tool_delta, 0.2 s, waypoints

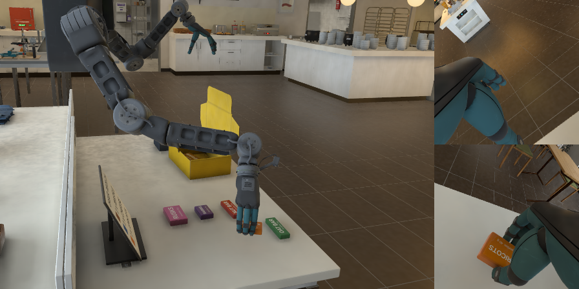R 113 571 998, -1 100 2, -7 2 -100, 39, tips 16 19 124, 21 73 125, 4 73 125, -12 73 122. L -66 196 1967, 0 100 0, -98 0 -19, 96, tips 15 12 123, 21 -106 124, 4 -106 125, -13 -107 122. Base. Camera 636, 1 32 95, 100 -4 0

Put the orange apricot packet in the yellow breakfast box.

R500458466503500486485t500512498i500493499m500496499r500498499 L500500500 B500500500
